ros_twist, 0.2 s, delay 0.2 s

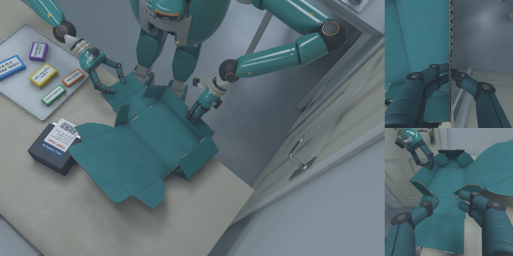R 435 -44 943, 27 89 -37, 96 -28 1, 34, tips 0 -26 145, 12 25 146, -12 25 147. L 421 237 898, 38 -21 -90, -79 43 -44, 0, tips 0 9 145, 12 -5 146, -12 -4 146. Base. Camera 992 248 1963, -45 0 -89, -34 93 17

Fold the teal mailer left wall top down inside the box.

right_twist: {linear: {x: 0.000, y: 0.000, z: 0.000}, angular: {x: 0.00, y: 0.00, z: 0.00}}
right_gripper: {position: 0.039}
right_thumb: {thumb_x: 0.000, thumb_y: -0.035, thumb_z: 0.004}
right_index: {index_x: 0.000, index_y: 0.029, index_z: 0.009}
right_middle: {middle_x: 0.000, middle_y: 0.033, middle_z: 0.005}
left_twist: {linear: {x: 0.000, y: 0.000, z: 0.000}, angular: {x: 0.00, y: 0.00, z: 0.00}}
left_gripper: {position: 0.000}
left_thumb: {thumb_x: 0.000, thumb_y: 0.000, thumb_z: 0.000}
left_index: {index_x: 0.000, index_y: 0.000, index_z: 0.000}
left_middle: {middle_x: 0.000, middle_y: 0.000, middle_z: 0.000}
cmd_vel: {linear: {x: 0.000, y: 0.000}, angular: {z: 0.00}}
